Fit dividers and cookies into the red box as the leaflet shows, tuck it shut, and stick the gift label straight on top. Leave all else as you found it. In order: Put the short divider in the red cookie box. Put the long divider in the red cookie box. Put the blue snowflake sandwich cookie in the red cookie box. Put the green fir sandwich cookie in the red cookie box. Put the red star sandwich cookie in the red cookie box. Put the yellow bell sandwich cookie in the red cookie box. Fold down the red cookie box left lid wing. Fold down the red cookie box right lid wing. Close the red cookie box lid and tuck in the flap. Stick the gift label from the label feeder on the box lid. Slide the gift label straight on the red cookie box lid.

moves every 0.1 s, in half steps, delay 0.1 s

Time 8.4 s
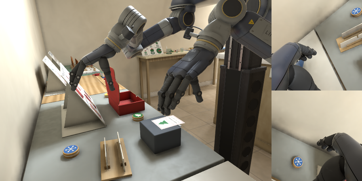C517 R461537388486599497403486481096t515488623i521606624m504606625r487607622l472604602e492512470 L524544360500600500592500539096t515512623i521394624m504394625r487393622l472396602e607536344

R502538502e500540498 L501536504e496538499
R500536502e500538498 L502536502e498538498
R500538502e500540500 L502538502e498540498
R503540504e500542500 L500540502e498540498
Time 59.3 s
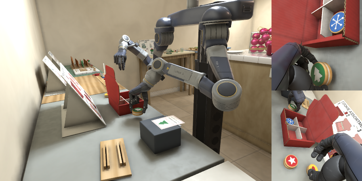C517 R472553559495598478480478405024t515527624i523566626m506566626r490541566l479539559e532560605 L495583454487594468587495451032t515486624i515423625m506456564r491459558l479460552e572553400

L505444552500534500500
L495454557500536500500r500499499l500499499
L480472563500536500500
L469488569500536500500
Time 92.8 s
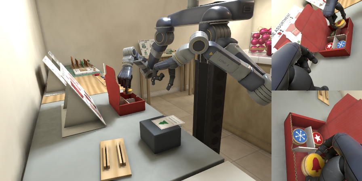C517 R481577506495600501478500403033t515513624i515576626m506545563r490542556l478542551e517567588 L522553441481597512582523448036t515489624i515418625m506457574r490460566l479461559e613554407

hold
R500504502
R500510502
R500518500500498500500
R498524500
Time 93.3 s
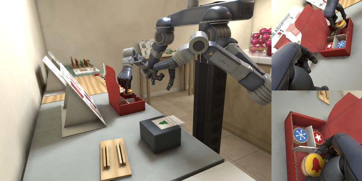C517 R481579506495600501478500402033t515513624i515576626m506545563r490542556l478542551e519568588 L522553441481597512582523448036t515489624i515418625m506457574r490460566l479461559e613554407

R498532500
R500536500
R500536500
R500532500
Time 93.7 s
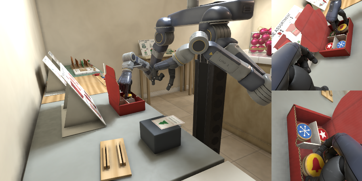C517 R481586506495600501479500402033t515513624i515576626m506545563r490542556l478542551e524570587 L522553441481597512582523448036t515489624i515418625m506457574r490460566l479461559e613554407

R500526502
R500518502t500514499r500501500
R500510502
R502506502
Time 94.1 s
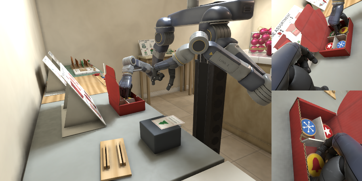C517 R480591506495600501479500402033t515513624i515576626m506545563r490543556l478542551e528572587 L522553441481597512582523448036t515489624i515418625m506457574r490460566l479461559e613554407

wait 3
Rt500507499i501493499
Rt501500500i500499500
Rt500498500i500502500
Rt500498500i500503500
Rt500497500i500503500
Rt500498500
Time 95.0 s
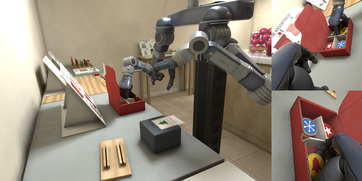C517 R480592506495600501478500402038t514509625i515580626m506545563r490543556l478542551e529572587 L522553441481597512582523448036t515489624i515418625m506457574r490460566l479461559e613554407

Rt500499500i500503500m500500501r500499501l500500501
Rt500502500i500502500m500499505r500498503l501498503
R500496500m500498507r500497504l501497504
R502490500m500499507r500499506l500499503
R502480502m500500506l500499502
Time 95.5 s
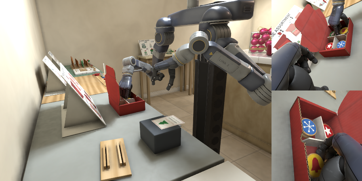C517 R480591506495600501479500402037t514510625i515582626m506543569r490540560l478540554e528572587 L522553441481597512582523448036t515489624i515418625m506457574r490460566l479461559e613554407

R503468504r500500504l500500502
R504456503
R506448503m500500501r500500502l501500502
R506450501m500500501r500500502
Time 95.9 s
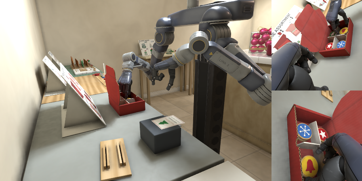C517 R481582506495600501478500402037t515511625i515582626m506543573r490540564l478540557e522569587 L522553441481597512582523448036t515489624i515418625m506457574r490460566l479461559e613554407

R504460501l500500502
R504476501l500500502
hold
R502498502
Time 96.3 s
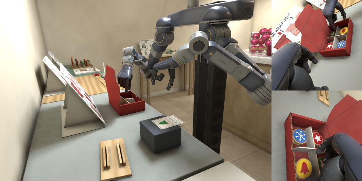C517 R482576506495600501478500402037t515511625i515582626m506543574r490540566l478539559e518567588 L522553441481597512582523448036t515489624i515418625m506457574r490460566l479461559e613554407

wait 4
R500500502
hold
R500500502
hold
hold
R510502497
R519504493
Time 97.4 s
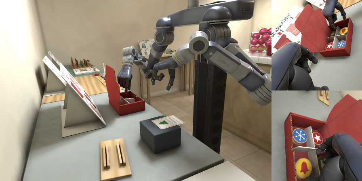C517 R482577506495600501479500402037t514511625i515582626m506543574r490540566l478539559e518568587 L522553441481597512582523448036t515489624i515418625m506457574r490460566l479461559e613554407

R532508486
R542514480e519512491
R540520483
R530526486
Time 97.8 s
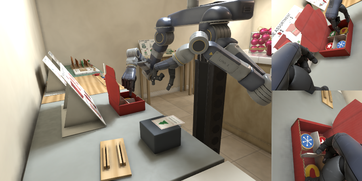C517 R489579503495600501479500402037t514511625i515582626m506543574r490540566l478539559e521570586 L522553441481597512582523448036t515489624i515418625m506457574r490460566l479461559e613554407

R517530492
R508530499
R501522506
R497512510
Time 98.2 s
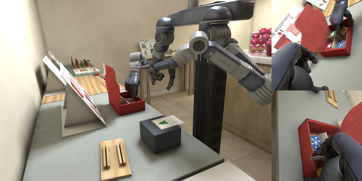C517 R492585501495600501478500402037t514511625i515582626m506543574r490540566l478539559e528572585 L522553441481597512582523448036t515489624i515418625m506457574r490460566l479461559e613554407

R497504510
R499500508
hold
R502494502
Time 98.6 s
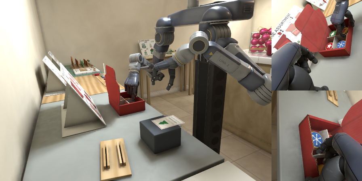C517 R491586503495600501478500402037t514511625i515582626m506543574r490540566l478539559e530572587 L522553441481597512582523448036t515489624i515418625m506457574r490460566l479461559e613554407

R502486500
R504476497
R504464497
R502458498
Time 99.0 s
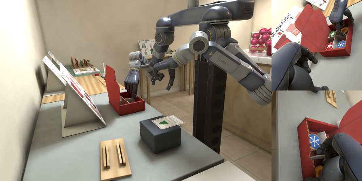C517 R491583502495600501478500402037t514511625i515582626m506543574r490540566l478539559e528572586 L522553441481597512582523448036t515489624i515418625m506457574r490460566l479461559e613554407

R500464500
R502474500
R502486500
hold
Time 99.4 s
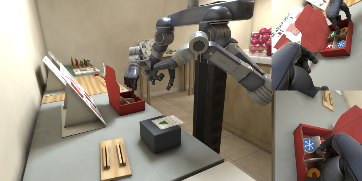C517 R491576502495600501478500402037t514511625i515582626m506543574r490540566l478539559e520570585 L522553441481597512582523448036t515489624i515418625m506457574r490460566l479461559e613554407

hold
B499500500
B493496500
B481488501
B468480502
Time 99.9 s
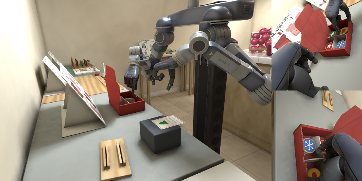C517 R492576502495600502478500402037t514511625i515582626m506543574r490540566l478539559e520570585 L522553441481597512582523448036t515489624i515418625m506457574r490460566l479461559e614554408

R508496513498500500500 B459475503
B453471503
B452471503
B457473503
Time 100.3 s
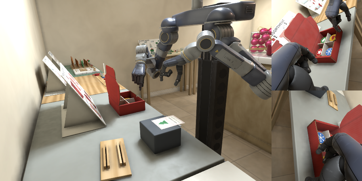C517 R504575518495600501479500402037t514511625i515582626m506543574r490540566l478539559e532570601 L535553458480597511582523448036t515489624i515418625m506457574r490460566l479461559e626554424

B465478503
B476485502
B489494501
L497502492502500500500
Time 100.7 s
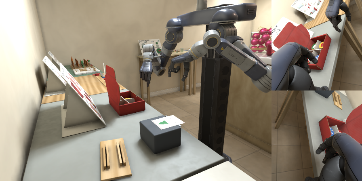C517 R515575533495600501480500402037t514511625i515582626m506543574r490540566l478539559e542570616 L547552473480597511583523449036t515489624i515418625m506457574r490460566l479461559e638554439

hold
hold
L503498506
hold
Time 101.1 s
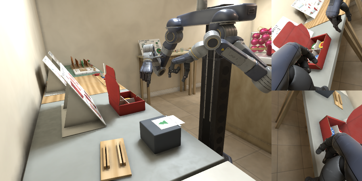C517 R515576532495600501480500402037t514511625i515582626m506543574r490540566l478539559e542570616 L546553472481597512583523449036t515489624i515418625m506457574r490460566l479461559e638554440

R503498504
hold
hold
hold
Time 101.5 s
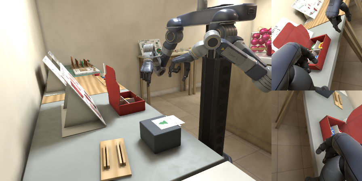C517 R515576533495600501480500402037t514511625i515582626m506543574r490540566l478539559e542570616 L547553473480597512583523449036t515489624i515418625m506457574r490460566l479461559e638554440

R492496503498504498500t500502500i500498500 L492498499504496499500t500497500i500503500
R480492505493508495500t500510500i500490500 L481498492508492499500t500489500i500511500
R462488505490514489500t500511500i500488500 L464500485516488496500t500488500i500512500
R446484505486518484500t500511500i500493500 L449500479522482495500t500499500i500501500
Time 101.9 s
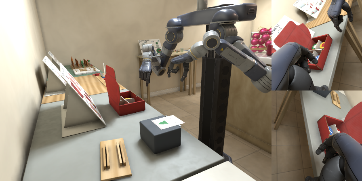C517 R513575533497600499477498403033t515513625i515579626m506543574r490540566l478539559e542570616 L544553472480597514585524452031t515486624i515422625m506457574r490460566l479461559e637554439

R436480506483522482500t500503500i500495500 L438498476526478495500t501495499i501505499m500500499r500500499l500500499
R435480509483524480500t500503500 L436498474525476493500t500499500i500503500m500499500r500500501l500500501
R435480509481524480500t501502499i501495499 L436498474525476493500t500497500l500500501e461494481
R435480509481524480500t501508498i501491498m500500498r500500498l501500499 L436498474527476494500t500500501i500499500m500500501r500500501l500500501e464494485
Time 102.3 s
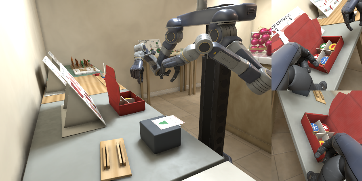C517 R500571534510599487461492408020t515522625i515571626m506543574r490540566l478539559e538568616 L531553467483594529592526471020t515478624i516429625m506457574r490460566l479461559e628554435

R435478509482524482500t500501500i499500500m500500501r500500501l501500500 L438498474527476494500t500495499i500505499m500501500r500500499l500500499
R434480507483524482500i499503501m500500501r500500501 L438500474526476495500t500498500i500501500m500500501r500500499l500500499
R434480507483526482500i499504501r500500501 L436500474526476495500t500497500i500504500m500500499
R437480508481526480500i500501500l500500501 L436500474526476495500t500500501i500499501m500499500
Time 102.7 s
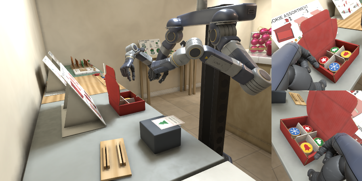C517 R485566534520594471444487418015t515525624i515568625m506543574r490540566l479539559e534566616 L517552461481587545597525493016t515475624i515432625m506457574r490460566l479461559e619553432

R437480508481524480500e478486503 L438498474526476495500e462494491
R437482508483524482500 L438500476527476494500m500500501e462492491
R435480509483524482500 L438500474527476494500
R436480504482524482500 L438500474526476495500
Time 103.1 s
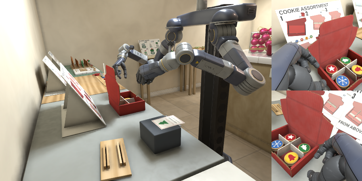C517 R471562535527585455428487432017t515524624i515569625m506543574r490540566l479539560e529563616 L502552456476578558597519515017t515475625i516431626m506456574r490460566l478461559e610552431

R441482498481526480500 L438500474526476495500
R448482487481526480500 L438500476526476495500
R452480472483524482500 L441500480526478495500e459488497
R457480461483524482500 L445500481524480495500
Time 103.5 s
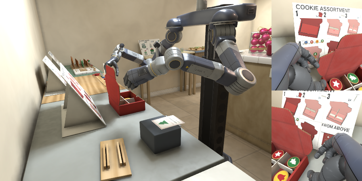C517 R458557534529573438415491449017t515524624i515569625m506543574r490540566l479539560e524561613 L488552451469566568593509535016t515475625i516431626m506456575r490460566l478461559e601551430

R462482459483524482500 L460500487516484496500
R467484462484522484500 L475500493510488499500
R476488471489516489500 L490498497
R487492481493512493500
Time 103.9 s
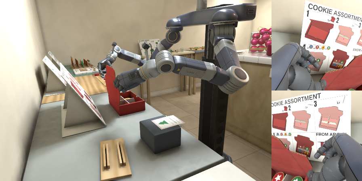C517 R448553525527561425407498465017t515524624i515569625m506543574r490540566l479539560e519559608 L478552448462558572589500546016t515475625i516431626m506456575r490460566l478461559e595549430

R495494493 L502498502500500500500
hold
L502498502
R502500500
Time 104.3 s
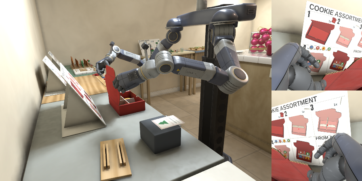C517 R446552522525558422405500470017t515524624i515569625m506543574r490540566l479539560e518559607 L477552448462557572588500547016t515475625i516431626m506456575r490460566l478461559e594549430

hold
hold
hold
R504498501 L502498502
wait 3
R503502496t500506500i500495500e498498502 L499502506t500493500i500506500
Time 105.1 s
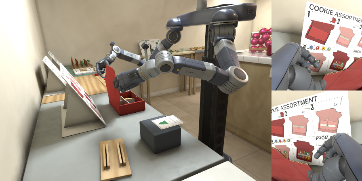C517 R446552522525558422405500470017t515524624i515569625m506543574r490540566l479539560e519559606 L477552448462558572588500547016t515475625i516431626m506456575r490460566l478461559e594549430

R504508487e498500500 L496508513
R508514481498500500500i500495500 L491514521t500493500i500507500
R511518474t500505500i500495500 L489518526t499494499i500507499
R510520472t500504500i500495500 L488520528t500494500i501507500
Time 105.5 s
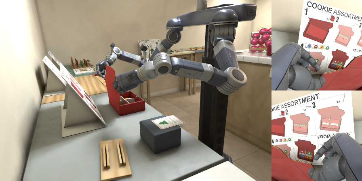C517 R447555518525557422405500469008t515531625i515563626m506543574r490540566l479539560e519560605 L475555452462557572589500547005t515468625i516439626m506456575r490460566l478461559e593551432

R511518474t500505500i501494500 L489518526i501506500
R510514483t500505500i501494500 L492514519t500496500i500505500
R507506489t500505500i501494500 L496508513t500495500i500506500
R503502496t500505500i501494500 Lt500497499
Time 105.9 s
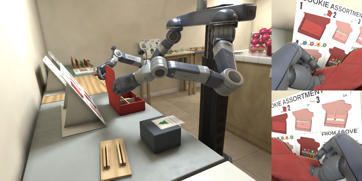C517 R449558513525557422405500469000t515536625i516557626m506543574r490540566l479539560e520561604 L473558456462557572589500547000t515463625i516445626m506456575r490460566l478461559e592552433

Rt500505500i501494500 Lt501491497i502509497m500500499r500500499
Lt502479490i504521489m500500497r500500497l501500498
Rt501513495i502486494m500500498r500500498l500500499 Lt504467483i507531481
Rt503526488i505475487m500500497r500500497l500500497 L502498502t504467482i506532480m500500497r500500497l501499497
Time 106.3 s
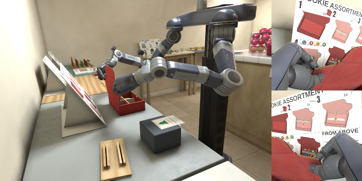C517 R449558513525557422405500470000t515538625i517552626m506543574r490540566l479539560e520561603 L473559456462558572589500547000t515460624i517448625m506456573r490460564l479461558e591552433

Rt505537479i507468479m500500497 Lm500500497r500500497
Ri507470480m500500497r500500497l501500497 Lt505468483m500500497l500500498
Rt505537480i507467480m500500497r500500497l501501498 Lm500500497r500500497l500500498
Rt505535481m500500497l501501498 Lm500500497l500500498
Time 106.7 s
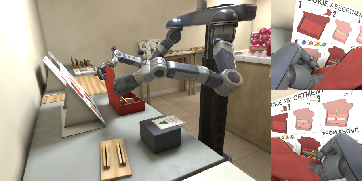C517 R449559513525557422405500469000t515541624i517552625m506543570r490540562l479540556e520562603 L473559456462558572588500547000t515459623i517448625m506456569r490460561l479460555e591553433

R502498502500502500500t504532483i507468482m500500497r500500497l500500498 Lt505471485i506529483m500500497r500499497l500499498
R506498503500506500500t504528487i506472485m500500497l500500498 L506498503500494500500t504475488i505525486m500500497l500499498
R511500505500510500500t503525489i505475488m500500497r500501497l500500498 L511498505500488500500t503478490i504522489m500500497r500499498l500499498e514502498
R517500506500518500500t503523490i505477489m500500497r500501497l500501498 L517498508500480500500t503480492i504520491l500499498
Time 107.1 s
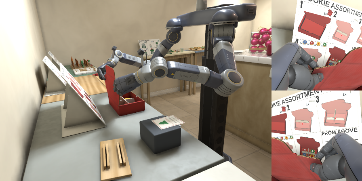C517 R450558513522557421404500474000t515540624i517552626m506543566r490540559l479540553e522563604 L473559456459558571586500551000t515459624i517448625m506456565r490459558l478459552e593553433

R523500505500528500500t503521492i504479491m500500497l500501498 L520500512500472500500t503482493i503518492m500499498r499499499
R525500505500534500500t503520492i504480491m500501498r500501498 L520500515500468500500t503484493i503517492r499499499
R522500501500534500500t503519493i503481492l500501499 L516500516500466500500t504485494
R520500497500534500500t504518493m500501499r500501499 L512500517500464500500t503486495i501516493r500499499
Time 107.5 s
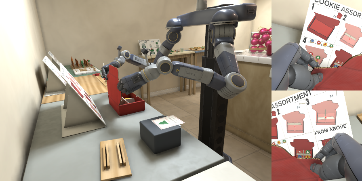C517 R453558514502557418400500497000t514541624i517552626m506544563r490541556l478541551e531569602 L477559458443558559572500569000t515459623i520447625m506455563r490458556l478458551e598560438

R520500495500536500500t504517493i503482492r499502499e529520478 L511498519500464500500t503487495
R521500493500536500500t503516494 L509498521500466500500r500499499
R521500491500536500500 L507500521500466500500t503489496i497517492e483526543
R520502487500536500500t505515495i503482493 L507502523500464500500e477522539
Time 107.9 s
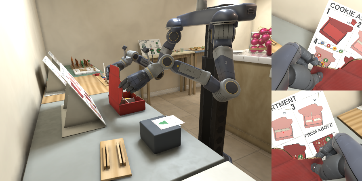C517 R455558515482557420402500522000t513542624i516553626m506545563r490543556l478542551e536573598 L478559459431558543553500585000t515457623i523447626m506455563r490457556l478458551e597566446

R520500485500536500500 L505500524500464502500t505490496e472518536
R522500485500536500500 L503500526500464500500i500516493e466510531
R522500483500534500500 L504502528500466500500e459502526
R522502481500534500500 L502502532500466500500t508490497
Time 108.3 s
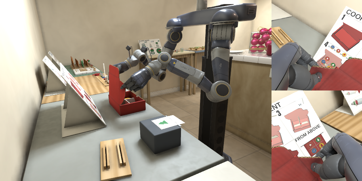C517 R458559514458557430414500551000t514543624i516555627m506545563r490543556l478542551e538575590 L480558461420557520524500597000t512457622i516446626m506455563r490457556l478458551e590570455

R523502479500532500500t505512495 L500502534500468500500
R523502475500524500500 L497504537500476498500
R523504475500516500500 L497504537500484498500t509491497i503517493
R525506478500508500500 L502508534500492500500
